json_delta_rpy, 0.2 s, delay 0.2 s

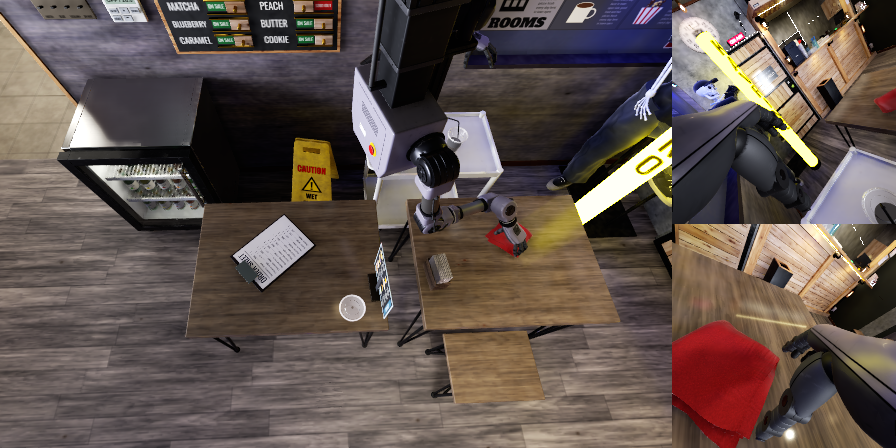R 471 -382 815, 1 -2 -100, 49 -87 2, 96, tips 15 -12 123, 26 105 125, 5 106 125, -16 106 122, -39 99 105. L 579 301 1164, 26 -27 -93, -66 66 -37, 94, tips 15 8 124, 25 -101 125, 5 -102 126, -16 -101 122, -39 -98 105. Base. Camera -472 -681 2200, 17 41 -90, 93 -36 2

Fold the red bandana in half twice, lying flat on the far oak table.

{"right": {"position": {"x": -12.0, "y": 1.9, "z": 3.3}, "rotation": {"roll": 0.4, "pitch": -0.2, "yaw": 0.7}}}
